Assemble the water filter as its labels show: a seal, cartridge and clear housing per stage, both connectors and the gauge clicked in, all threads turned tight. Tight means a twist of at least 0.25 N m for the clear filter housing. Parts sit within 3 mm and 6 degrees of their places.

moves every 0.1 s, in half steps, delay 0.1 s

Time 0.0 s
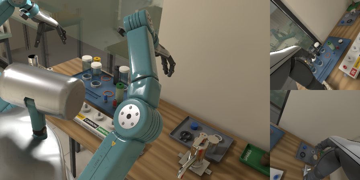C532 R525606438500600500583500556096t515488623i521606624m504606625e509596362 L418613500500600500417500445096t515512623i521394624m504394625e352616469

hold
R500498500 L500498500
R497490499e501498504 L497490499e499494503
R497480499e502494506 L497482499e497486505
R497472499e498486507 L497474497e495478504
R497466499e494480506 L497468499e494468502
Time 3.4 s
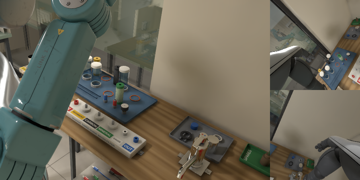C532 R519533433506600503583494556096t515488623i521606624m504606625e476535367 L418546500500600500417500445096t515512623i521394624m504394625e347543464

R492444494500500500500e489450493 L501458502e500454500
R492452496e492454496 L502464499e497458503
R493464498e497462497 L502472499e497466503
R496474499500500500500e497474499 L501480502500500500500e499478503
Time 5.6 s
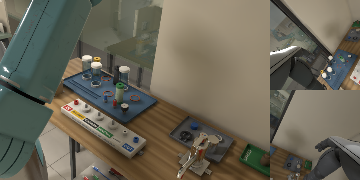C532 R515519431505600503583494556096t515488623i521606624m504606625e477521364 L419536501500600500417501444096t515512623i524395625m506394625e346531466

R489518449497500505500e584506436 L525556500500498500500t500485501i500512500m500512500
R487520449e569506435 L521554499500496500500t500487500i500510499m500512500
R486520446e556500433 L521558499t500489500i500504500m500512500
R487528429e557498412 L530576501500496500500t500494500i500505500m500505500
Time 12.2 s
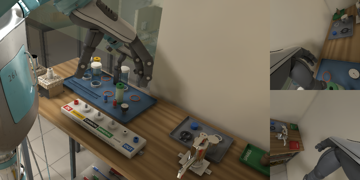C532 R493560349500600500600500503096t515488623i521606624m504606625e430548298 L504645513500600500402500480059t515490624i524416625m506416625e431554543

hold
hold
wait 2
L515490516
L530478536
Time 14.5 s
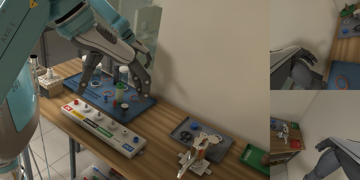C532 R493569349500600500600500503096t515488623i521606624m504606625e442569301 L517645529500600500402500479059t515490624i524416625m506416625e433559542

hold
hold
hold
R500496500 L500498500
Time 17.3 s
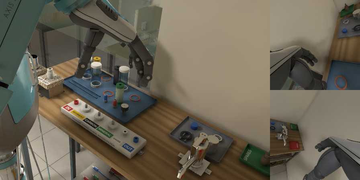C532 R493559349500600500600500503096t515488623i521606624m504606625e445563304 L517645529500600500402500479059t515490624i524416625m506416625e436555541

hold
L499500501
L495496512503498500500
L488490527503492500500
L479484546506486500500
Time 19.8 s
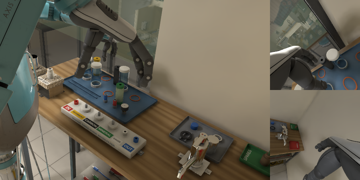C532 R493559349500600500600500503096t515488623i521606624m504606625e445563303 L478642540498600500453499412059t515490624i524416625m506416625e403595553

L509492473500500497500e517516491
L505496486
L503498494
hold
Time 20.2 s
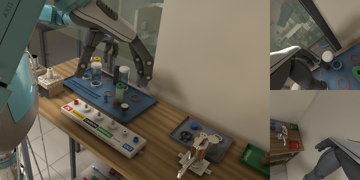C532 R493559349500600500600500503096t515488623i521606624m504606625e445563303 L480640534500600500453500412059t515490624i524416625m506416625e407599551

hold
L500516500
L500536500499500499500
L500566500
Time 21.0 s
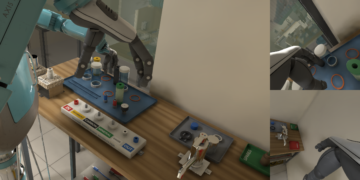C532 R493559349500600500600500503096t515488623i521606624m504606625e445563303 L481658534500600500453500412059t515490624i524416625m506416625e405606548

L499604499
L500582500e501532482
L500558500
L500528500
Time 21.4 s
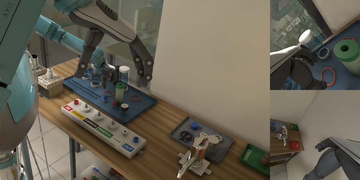C532 R493559349500600500600500503096t515488623i521606624m504606625e445563303 L480679534500600500453499412059t515490624i524416625m506416625e404615543

L500510500
hold
hold
hold
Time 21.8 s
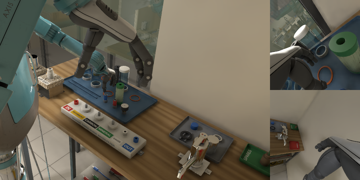C532 R493559349500600500600500503096t515488623i521606624m504606625e445563303 L480683534500600500453500412059t515490624i524416625m506416625e404616542

L501514499
L503530500
L501536501
L500530500
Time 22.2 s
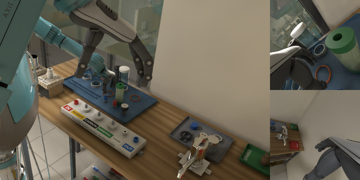C532 R493559349500600500600500503096t515488623i521606624m504606625e445563303 L481687534500600500453500412059t515490624i524416625m506416625e404618541

L500522500
L500516500
L500508500
hold
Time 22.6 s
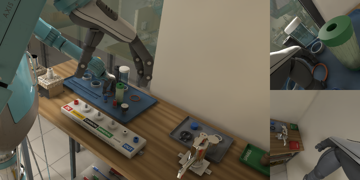C532 R493559349500600500600500503096t515488623i521606624m504606625e445563303 L481691534500600500453500412059t515490624i524416625m506417625e404620539

Lm501499500
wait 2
L500500500t500495500i500505500m500505500
L500498500
Li500505500
L500498500t500496500i500505500m500505500
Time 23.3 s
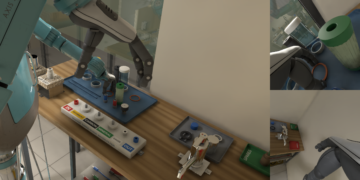C532 R493559349500600500600500503096t515488623i521606624m504606625e445563303 L481691534500600500453500412053t515487624i524419625m506420625e404620539

Lt500501500i500505500m500500501
Li500505500m500499500
Lt499500500i500501500m500501500
Lt500492499i500502499m500504499
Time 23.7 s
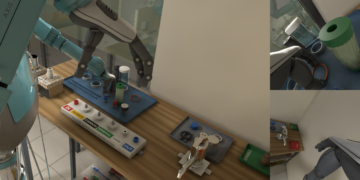C532 R493559349500600500600500503096t515488623i521606624m504606625e445563303 L481690534500600500453500412049t515486624i524424625m506421625e404620540

hold
Lt501492499i500503499m500504499
Lt501494500i500503500m500504500
Lt500494500
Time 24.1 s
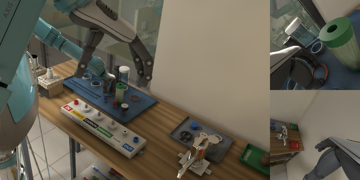C532 R493559349500600500600500503096t515488623i521606624m504606625e445563303 L481690534500600500453500412041t515481624i524427624m506424625e404620540

Lt501493499i499503500m500504499
Lt501492499m500505499
Lt501491499i499503500
Lt501489499i500504500m500506499
L500500500
L500498500t501487497i500505499m500507498
L500496500
L499486499500502500500t501485497i499506499m499508498
L499468499500504500500
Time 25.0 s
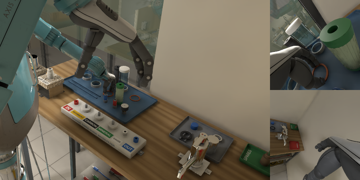C532 R493559349500600500600500503096t515488623i521606624m504606625e445563303 L481690534500600500453500412040t515481624i524428625m507424625e404620540

L495452490500516500500t501483497i499507499m500509498
L488440475500540500500
L480440460500564500500
L475450447500582500500e472406551
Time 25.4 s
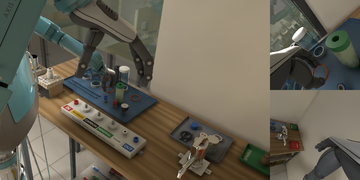C532 R493559349500600500600500503096t515488623i521606624m504606625e445563303 L480681531500600500441500419040t515480624i524428625m506424626e402613545

L472462442500592500500
L471472440499596501500
L470480438499598501500
L472486439499598501500
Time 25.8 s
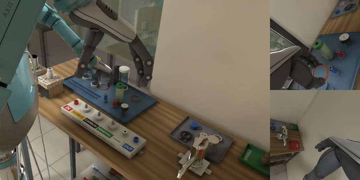C532 R493559349500600500600500503096t515488623i521606624m504606625e445563303 L474672520500600500405500469040t514480624i524428626m507424626e397594554

L472490442499592499500
L477494449499584499500
L478498453499576501500
L481498456499572501500
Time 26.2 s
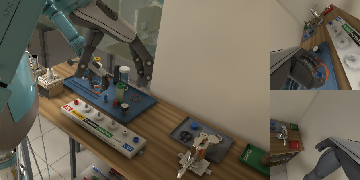C532 R493559349500600500600500503096t515488623i521606624m504606625e445563303 L468670508500600500406500534040t514480624i524428626m507424626e396585556

L481500456499570499500
L480502457499572499500
L477508451500580500500
L475510444500586500500
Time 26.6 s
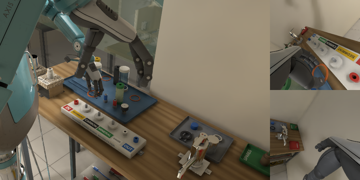C532 R493559349500600500600500503096t515488623i521606624m504606625e445563303 L464670499500600500435500576040t514480624i524428626m507424626e399587555

L475518444499584499500
L478526453499574499500
L486532471500548500500
L495532487500520500500
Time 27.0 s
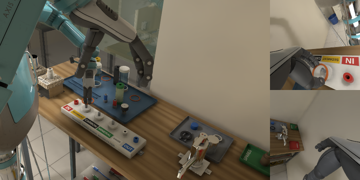C532 R493559349500600500600500503096t515488623i521606624m504606625e445563303 L459673488501600499487501599040t514480624i524428626m507424626e405599551

L499520499
L500508500
hold
hold
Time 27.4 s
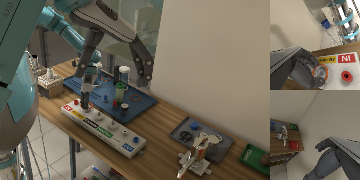C532 R493559349500600500600500503096t515488623i521606624m504606625e445563303 L458677486501600499496501600040t514480624i524428626m507424626e407603549

hold
L499502499
L497506497
L497510497
L499512499
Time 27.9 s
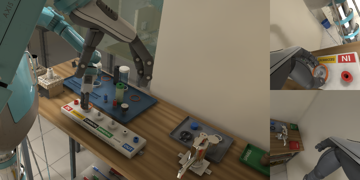C532 R493559349500600500600500503096t515488623i521606624m504606625e445563303 L458678486501600499496501600040t514480624i524428626m507424626e407603549

L500512500
L500514500
L500514500
L500516500
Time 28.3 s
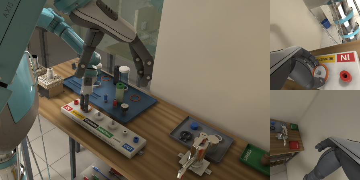C532 R493559349500600500600500503096t515488623i521606624m504606625e445563303 L458680486501600499496501600040t514480624i524428625m507424626e407605548

hold
hold
hold
L500500503t502484496i499506498
L500492506t501491498i499502499m500505498
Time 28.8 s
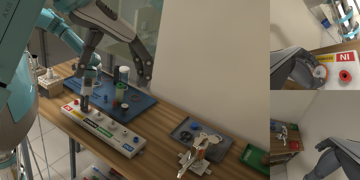C532 R493559349500600500600500503096t515488623i521606624m504606625e445563303 L458681486501600499496501600040t514480624i524428625m507424626e407605548

Lt501499500i499498500m500502500
Lt501503500i500497500m500501499
L500504500m500497501
L500512500
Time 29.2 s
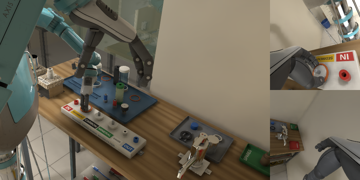C532 R493559349500600500600500503096t515488623i521606624m504606625e445563303 L458680487501600499496501600039t515479624i524426625m507426625e407604548

L500518500i500499500
R500500500 L500520500
L500526500e508508494
L499528501m499498501
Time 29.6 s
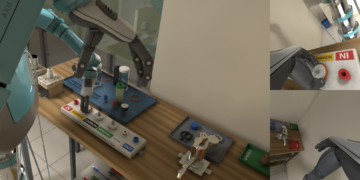C532 R493559349500600500600500503096t515488623i521606624m504606625e445563303 L458683486501600499496501600042t515482624i524425625m507426625e407606548

Lt500500501
Lt499499501m499496502
L499518504
Lm500495503
Lt500498500
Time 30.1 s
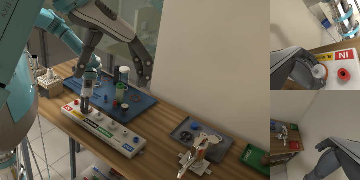C532 R492559349500600500600500503096t515488623i521606624m504606625e445563303 L458684486501600499496501600043t515483625i524424625m506426623e408606548

L500512503t500505500i500493500m500488503
L500504503t499511500i499487500m499481503
L500500503t499512500i500489500m499479503
Li500495500
L499488499t501501499i500501500m501501499
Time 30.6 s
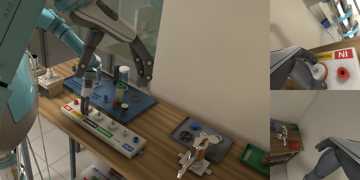C532 R493559349500600500600500503096t515488623i521606624m504606625e445563303 L458684487501600499496501600068t514493625i524413625m506408627e408606548

L499470501m501507499
L501452514500498500500t501498500i500501500m501507499
L501442531500490500500
L499438554500484500500m500502500
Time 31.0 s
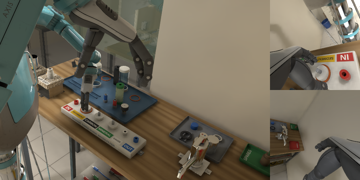C532 R493559349500600500600500503096t515488623i521606624m504606625e445563303 L458677488501600499495501600064t515493624i524414625m507413626e407602549

L500442574500478500500
L501448588499474501500
L500454595499472501500
L500458598500470500500
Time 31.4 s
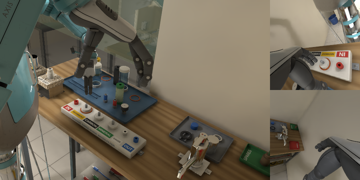C532 R493559349500600500600500503096t515488623i521606624m504606625e445563303 L458665504500600499478501598063t515492625i524414625m507414626e400586555

L500462598501470501500
L500466600501470501500
L500470600500468500500
L502474602500468500500
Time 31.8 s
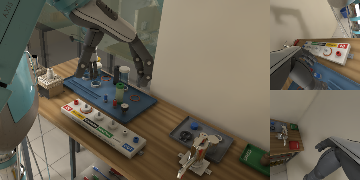C532 R493559349500600500600500503096t515488623i521606624m504606625e445563303 L458657525500600500457500590063t515492625i524414625m507414626e394570557

L502476602500468500500
L500480603500470500500
L500482603500468500500
L499486605500468500500
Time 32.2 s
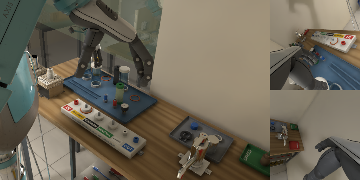C532 R493559349500600500600500503096t515488623i521606624m504606625e445563303 L458652547501600499438501578063t515492625i524414625m507414626e390562556

L499492605501468501500
L500500603501468501500
L500508603500468500500
L500520595500470500500
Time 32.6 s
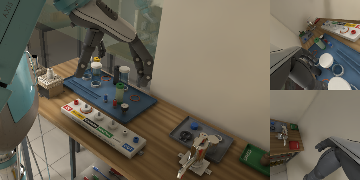C532 R493559349500600500600500503096t515488623i521606624m504606625e445563303 L458651569500600499421501561063t515492625i524414625m507414626e390564556

L501534582501474501500
L500542559501482501500
L500542533503490500500
L501532514
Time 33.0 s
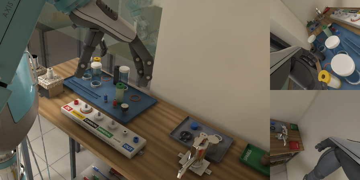C532 R493559349500600500600500503096t515488623i521606624m504606625e445563303 L458658584500600499412501548063t515492625i524414625m507414626e394573557

L500516506
L500506500500500500500
hold
hold
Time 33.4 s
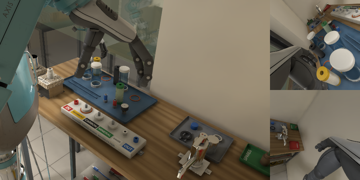C532 R493559349500600500600500503096t515488623i521606624m504606625e445563303 L458661585500600499412501547063t515492625i524414625m507414626e395577557

L499514499t500498500i500503500m500503500
L497528497t500496500i500505500m500505500
L499532499i500505500m500505500
L500528500t500496500i500505500m500505500
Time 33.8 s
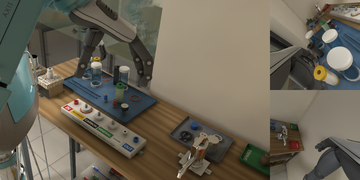C532 R493559349500600500600500503096t515488623i521606624m504606625e445563303 L458665584500600500412500547058t515490625i524418625m507418626e396579557

L501520499t500496500i500505500m500505500
L500512500t500496500i500505500m500506500
Lt500496500i500505500m500506500
Lt500496500i500505500m500506500
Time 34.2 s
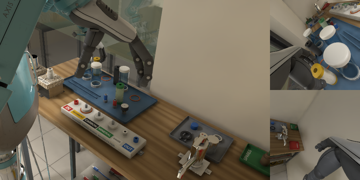C532 R493559349500600500600500503096t515488623i521606624m504606625e445563303 L458668585500600500412501547047t516486625i524423625m506424626e397582556

Lt500496500i500505500m500506500
Lt499495500i500505500m500506500
Lt499495500i500505500m500506500
Lt499500500i500505500m500501500
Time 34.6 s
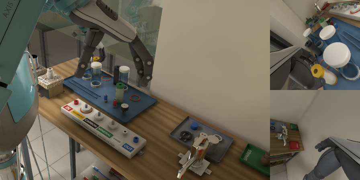C532 R493559349500600500600500503096t515488623i521606624m504606625e445563303 L458668585500600500412501547037t515482625i524430625m506430626e397582556

Li500502500m500500499
Lt501488498i500503499m500506498
Lt502478495i499507498m499510496
L500490500t502481496i499506498m500509497
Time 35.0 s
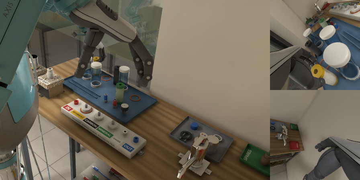C532 R493559349500600500600500503096t515488623i521606624m504606625e445563303 L458668585500600500412500547035t515481625i524431625m507431626e397582556

L500470500t502481496i499508498m500510497
L500444500
L500418500t501481496
L500400500
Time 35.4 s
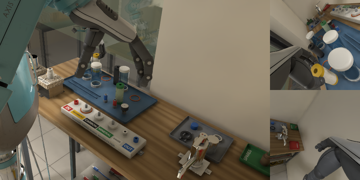C532 R493559349500600500600500503096t515488623i521606624m504606625e445563303 L458660585500600500412500547033t516480624i524431625m507431626e396578557

L500392500
L500396497e472446496
L500402489t501480495i498509498m499511496e463460493
L499416472t501478494i498510497m499512495e460466493
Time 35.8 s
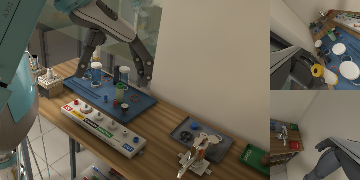C532 R493559349500600500600500503096t515488623i521606624m504606625e445563303 L458638584500600500412500547033t516480624i524431625m507431626e390564556

L498432452500502500500t501475493i498512497m499514495e458462489
L500452429500506500500t501474493
L500470408500510500500
L501484395497514500500
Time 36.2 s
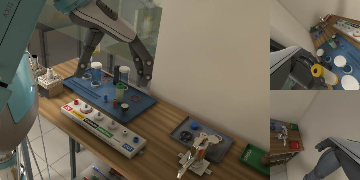C532 R493559349500600500600500503096t515488623i521606624m504606625e445563303 L458626572500600500413500550033t515479624i524432625m506432625e381556554

L501496392497518500500
L501508392499524499500
L500516394500530500500
L500520394500534500500t501477494i499510497m500512496e511498502
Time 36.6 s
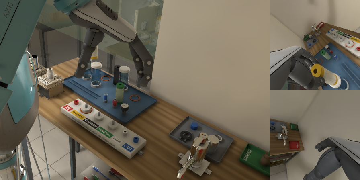C532 R493559349500600500600500503096t515488623i521606624m504606625e445563303 L458625550501600500421500562033t515479624i524432625m506432625e377551552

L501522395499540501500t501480495i499509497m500511496
L501526395497544500500t501482496i499508498m500510497
L501530395499548499500
L501534398499552499500
